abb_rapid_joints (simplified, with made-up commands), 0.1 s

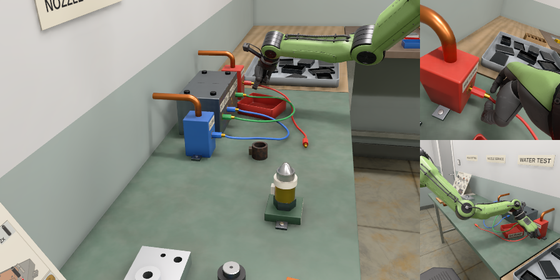R joints 22 38 63 -71 92, 530 -584 896, 31 -2 -95, -11 -99 -2, 10, tips 18 29 106, 18 65 108, 7 44 74, -10 40 66. Torso joints 791. Base. Camera 456 852 1417, 15 -88 -45, -99 -15 -5
MoveAbsJ [22.4,38.2,63.3,-70.6,92.3], v10, fine, tool0;
g_MoveTo 10.1;
Set_thumb [17.6,29.3,106.3];
Set_index [17.8,64.8,107.8];
Set_middle [6.6,44.0,74.3];
Set_ring [-10.2,40.5,65.7];
Set_torso [790.8];
Set_base [0.0,0.0,0.0];

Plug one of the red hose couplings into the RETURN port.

MoveAbsJ [23.3,37.9,63.0,-70.8,91.8], v40, fine, tool0;
g_MoveTo 9.2;
Set_thumb [17.5,29.6,106.2];
Set_index [17.8,62.8,106.8];
Set_middle [6.6,44.1,74.5];
Set_ring [-10.2,40.5,65.8];
